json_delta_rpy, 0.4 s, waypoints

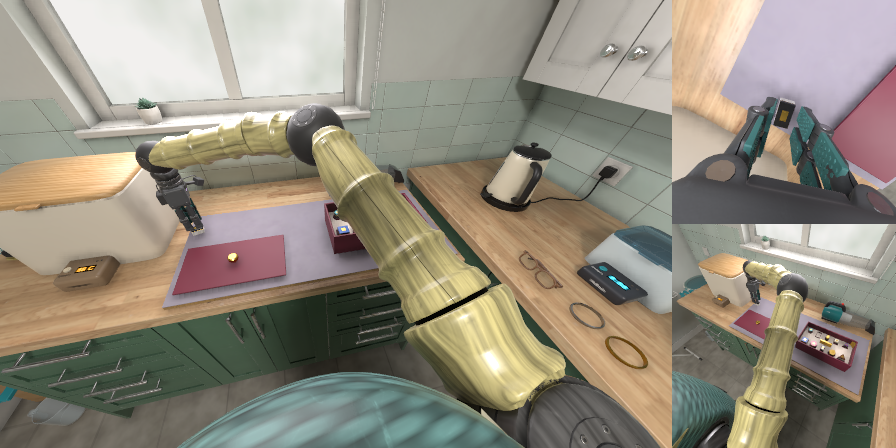R 844 229 69, 0 0 -100, -99 -17 0, 30. Base. Head -20 42. Camera 128 -29 582, 70 -26 -67, -35 -94 0

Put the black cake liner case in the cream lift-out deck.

{"arm": {"position": {"x": 0.0, "y": 0.3, "z": -28.3}}, "base": {"forward": 0.0, "left": 0.1, "turn_left": 0.0}}
